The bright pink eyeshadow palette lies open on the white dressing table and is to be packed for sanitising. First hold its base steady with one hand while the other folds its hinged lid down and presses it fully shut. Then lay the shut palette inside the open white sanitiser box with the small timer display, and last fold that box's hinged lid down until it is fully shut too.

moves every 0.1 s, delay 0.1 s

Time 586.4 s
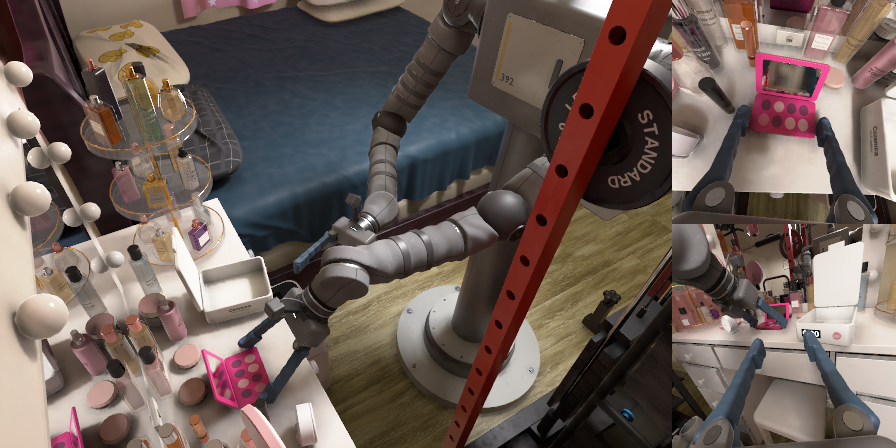C544 R484689405436500423423500564061e537680537 L460696355436571471459500591104e578652410

hold
L500500500500500500504
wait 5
L503500504500503500500
L506500508500505500500
L511500513500509500500
L514500517500511500500
L517500521500514500500
L518500524500515500500
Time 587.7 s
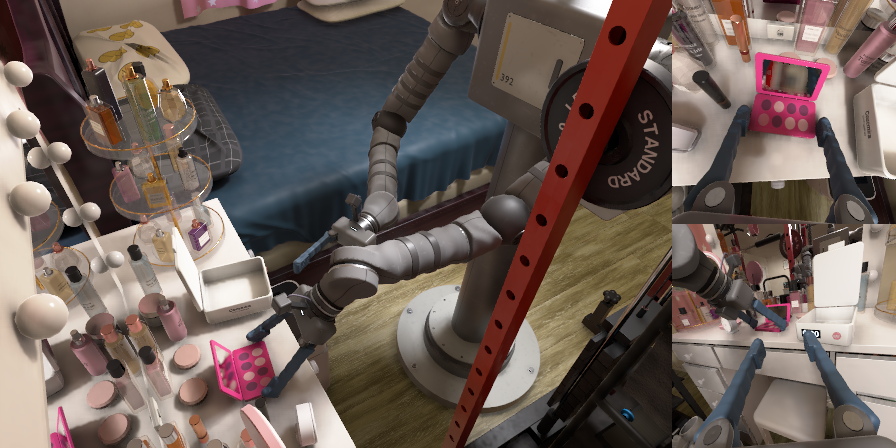C544 R484689405436500423423500564061e537680537 L464696360433571478469500595104e583659413

L518500524500515500500
L516499522501514500500
L513499518501511500500
L510499513500509500513
L507500508500505500500
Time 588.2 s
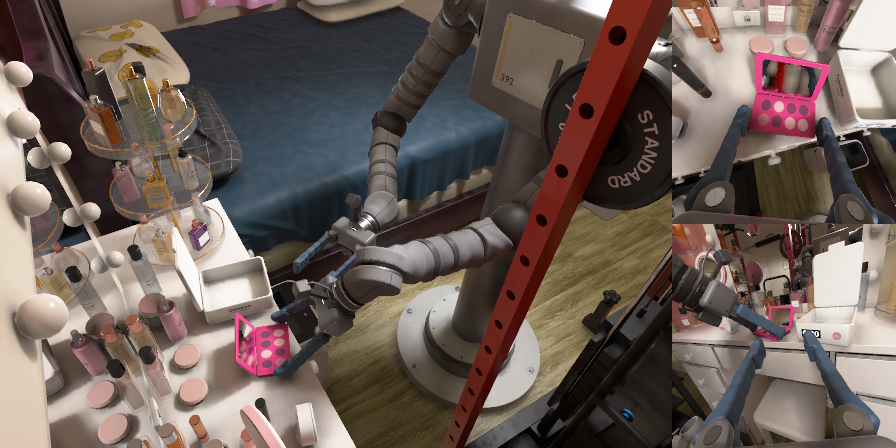C544 R484689405436500423423500564061e537680537 L471696370430571492489500599104e589666416

L503500503
hold
hold
hold
hold
hold
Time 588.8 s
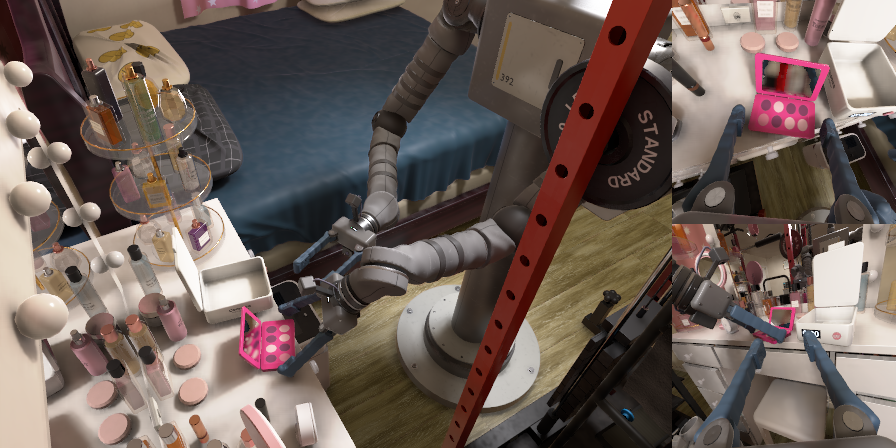C544 R484689405436500423423500564061e537680537 L473696371430571494492500600117e589667416

L499491500500500500460
L499479500500500500460
L497463500500500500460
R500500499 L492453498
R498501492 L476455494500500501460
R497502484 L460464489500500502460
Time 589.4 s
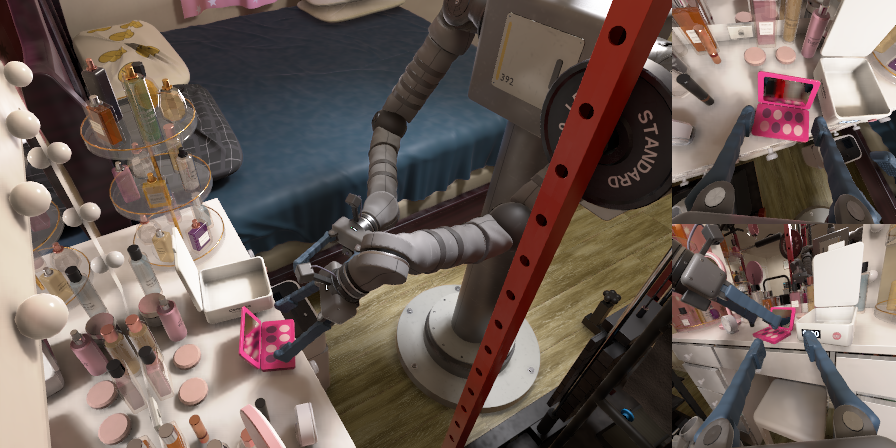C544 R484689404436500423423500564061e537680536 L471683370429571494492500600077e584661414

R494504472 L448480486500499503460
R492506464 L446490484500499504460
R488508459 L454497486500499503460
R485510460500500500500 L465501489499499503471
R484509467 L480509494
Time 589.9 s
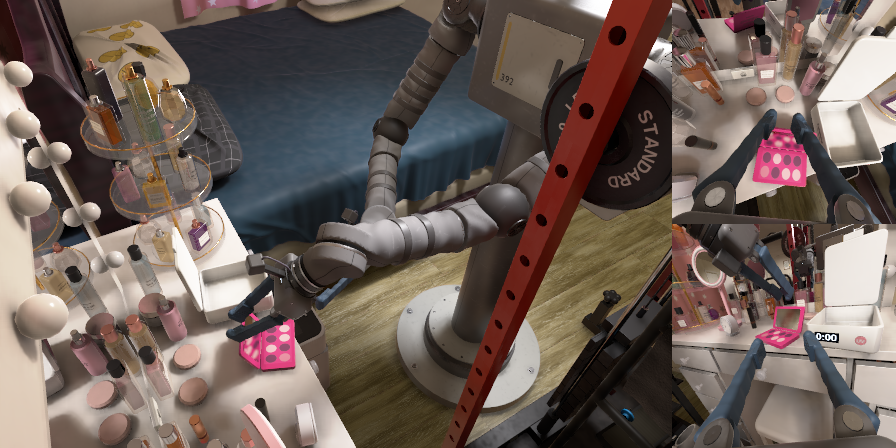C544 R480691391436500423423500564061e537678520 L450676365427568494491499600001e571639404

R484508475 L492517497
R486506483 L499522498
R490504489 L500521499
R495502494 L500515500
hold
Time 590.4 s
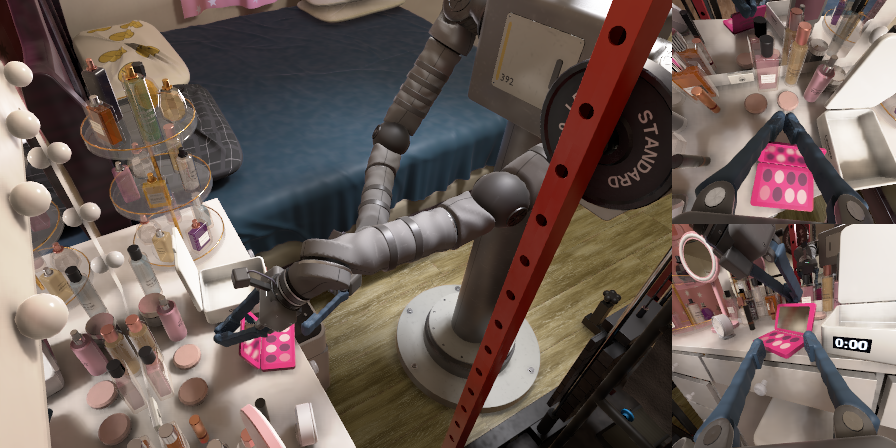C544 R475694381436500423423500564061e535675510 L446683363426567493491500600000e570635403

hold
R500500500500500500471
hold
hold
hold
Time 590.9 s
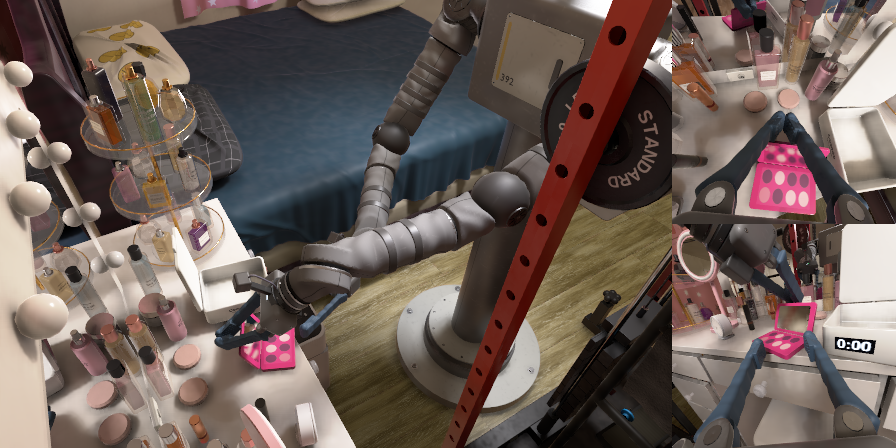C544 R474694381436500423423500564052e535675510 L446684363426567493491500600000e571635403

hold
hold
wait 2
R500501500500500500497 L509498500501501498500
L518497500501502496500
R500501500 L527495500501501494500
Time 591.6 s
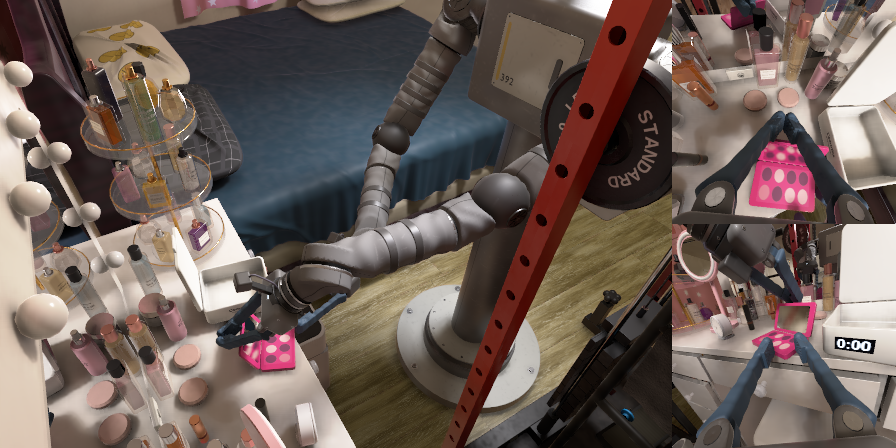C544 R474695381436500423423500564030e535675510 L449683364427568494492500600000e572639403

L530496502500501493500
L533500503501500491500
R499501500500500500497 L534506503501500490500
L531510502501500490500
L527511502500500491500
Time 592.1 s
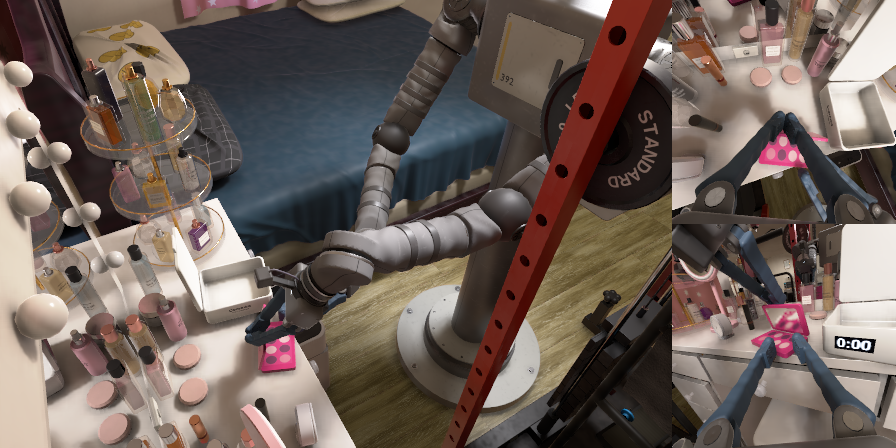C544 R474695381436500423423500564026e535675510 L463683364436577495492500600000e577649407

L521512502500500493500
L517511502
L514512501
L512511501
L510513500
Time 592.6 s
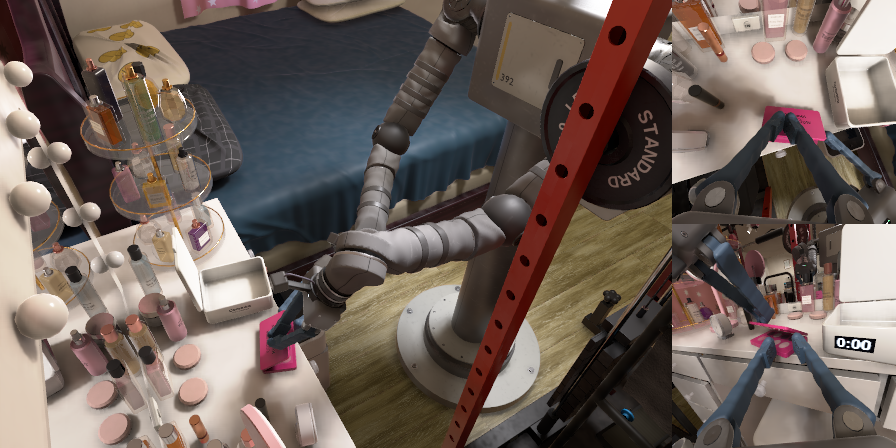C544 R474695381436500423423500564026e535675510 L471689365441581495492500600000e580655409

R500500500500500500495 L508514500
L506515500
L504515500
L502514501
L501514501
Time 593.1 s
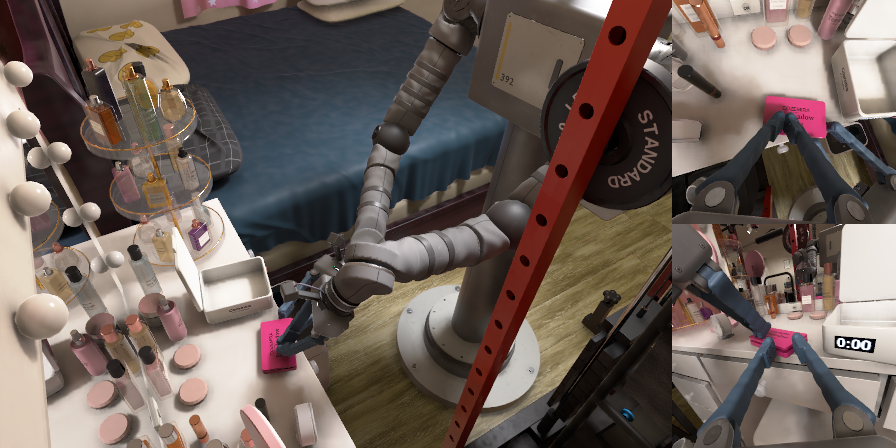C544 R474695381436500423423500564023e535675510 L473694365441580495492501600000e583658409

L501517501
R500500499 L500520501
L500523501
L500526501
L501527501501500498500
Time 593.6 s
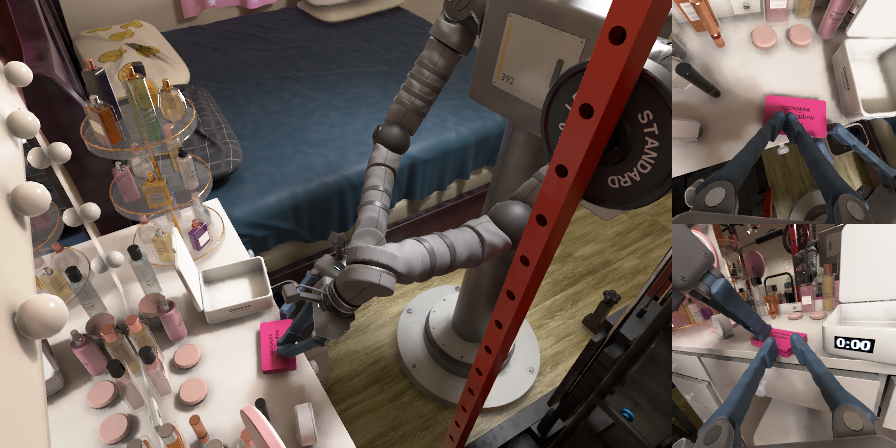C544 R475694381436500423423500564022e535675510 L473694365440580495492501600000e583658409

L501527501
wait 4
R498502498
R497503498
hold
hold
hold
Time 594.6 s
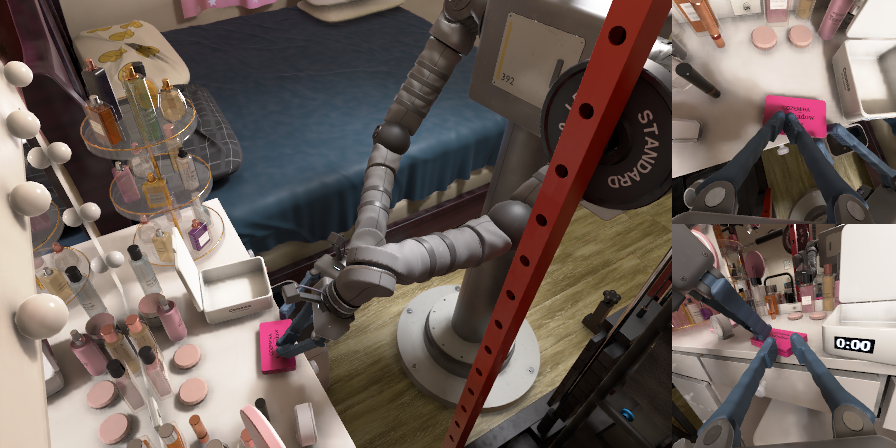C544 R474695381436500423423500564021e535674509 L473694365440580495492500600000e583658409

R499502498500500500524 L502516501
L502504501501500498540
L505486499501498497540
R500500500 L509469495501495498540
R504498505 L514456487500489499540
R508496510 L521455480500483498540
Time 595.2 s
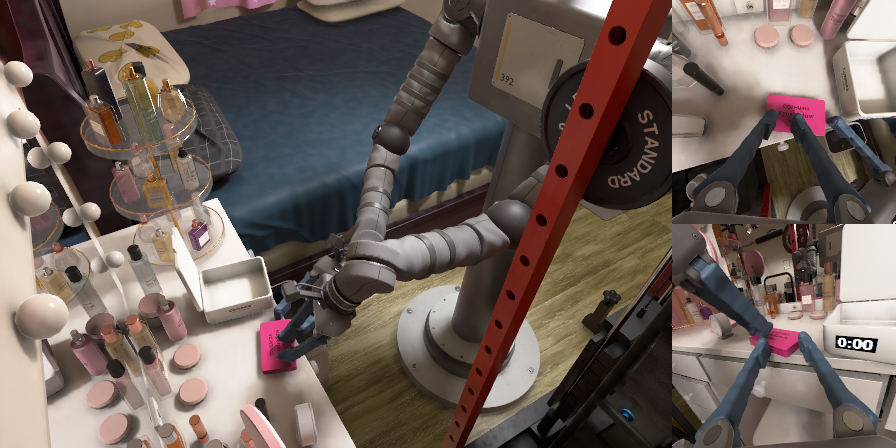C544 R474695380436500423423500564045e535675510 L475688364442581493488500599049e581657410

R510495513 L527459476501479497540
R510493511500499500507 L528460475501478497540e492492504
R509490498500494501500 L529461475501478497535e491490501
R506485482500487502514 L528461476501478497500e492488497
R504482472502482503500 L523467480501481497500e491488497
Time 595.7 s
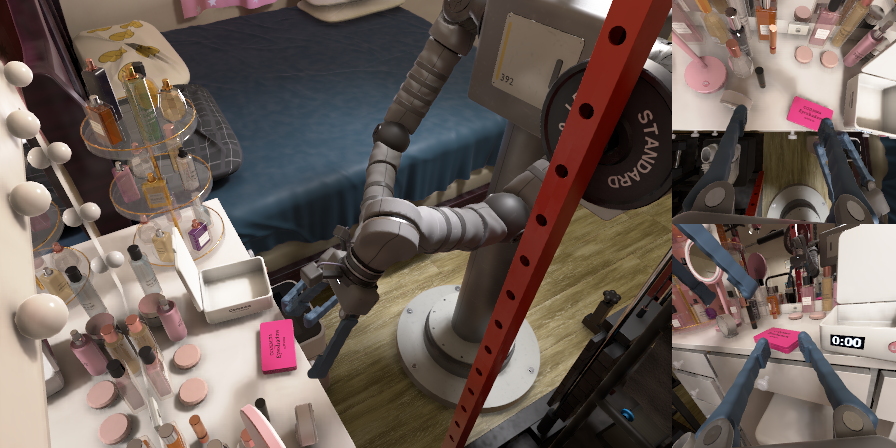C544 R478692383439500421421500561045e534675515 L487670353449583477458499591124e578654412

R504483470504479502521 L517475485501486497500
R503485474506479501500 L510486491500492498500
R500489478508479500507
R496493483511480499500
R493498489513481498507 L500499500500500500500
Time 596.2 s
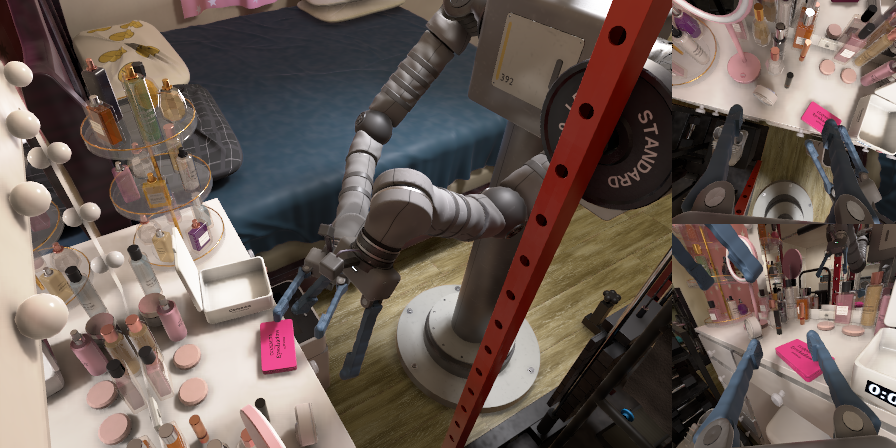C544 R480685371466505406406494534073e519663512 L493662348456585470444500583124e576651412

R490500494515482497500
R488502498516484497507e473464491
R486502500518486496500e473459488
R487503502519488496503e476457485
R487503504521490496500
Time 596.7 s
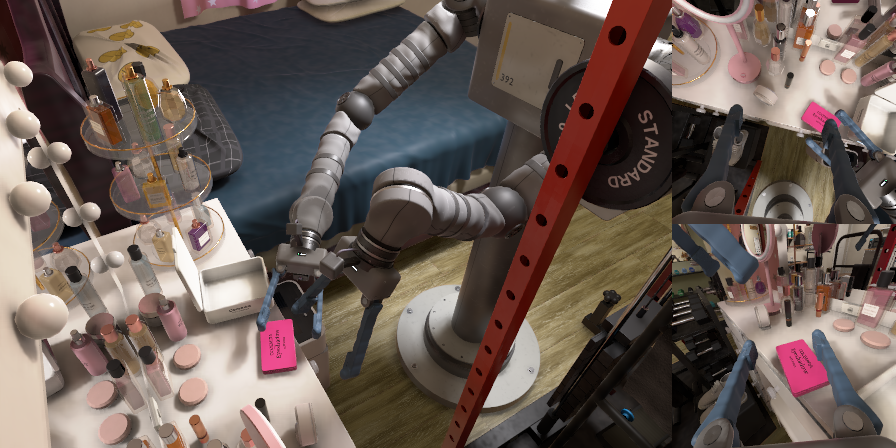C544 R475686369491528404401494508090e508647507 L493661349456585470444500583124e576651412

R488504505521491497500
R490503506522493497500
R492503507522494497500
R494500508520495498500
R495499508517496499500
